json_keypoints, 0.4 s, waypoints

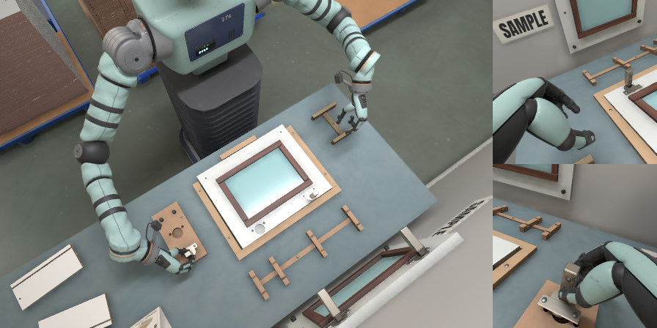R 539 -399 63, 0 57 -82, 100 0 0, 9, tips 13 27 105, 20 49 105, 5 49 105. L 480 222 151, 0 -49 -87, -100 0 0, 19, tips 12 -17 105, 13 -61 105, 6 -37 62. Base. Camera 681 -288 1027, -29 19 -94, 55 83 0
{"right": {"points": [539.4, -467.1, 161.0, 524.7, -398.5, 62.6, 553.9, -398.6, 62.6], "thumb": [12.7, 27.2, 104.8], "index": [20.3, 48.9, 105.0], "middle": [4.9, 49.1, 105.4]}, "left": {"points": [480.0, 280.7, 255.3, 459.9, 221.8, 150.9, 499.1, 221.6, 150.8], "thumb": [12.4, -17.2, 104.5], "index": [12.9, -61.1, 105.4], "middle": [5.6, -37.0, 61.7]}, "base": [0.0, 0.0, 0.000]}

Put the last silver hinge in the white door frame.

{"right": {"points": [578.0, -322.5, 176.7, 567.9, -253.7, 78.4, 587.9, -253.8, 78.3], "thumb": [13.7, 42.0, 100.4], "index": [19.0, 42.4, 102.5], "middle": [4.6, 41.5, 102.2]}, "left": {"points": [480.0, 281.2, 255.1, 460.0, 222.1, 150.7, 499.1, 221.9, 150.6], "thumb": [11.7, -17.1, 104.3], "index": [12.9, -60.6, 105.4], "middle": [5.6, -36.8, 61.1]}, "base": [-0.1, 0.0, 0.000]}
